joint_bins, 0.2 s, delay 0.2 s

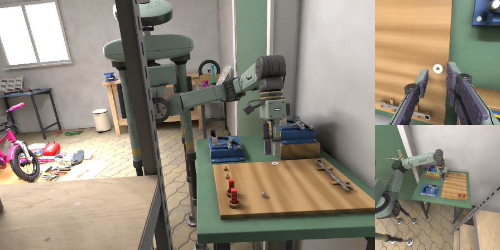R joints -100 95 71 103 80 93 92, 598 357 878, 25 -4 -97, -96 11 -25, 30. Torso joints 542. Base. Camera 1188 61 1177, -95 7 -31, 10 99 -9

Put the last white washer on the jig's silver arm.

128 128 128 129 129 127 128 63 128 128 128 128
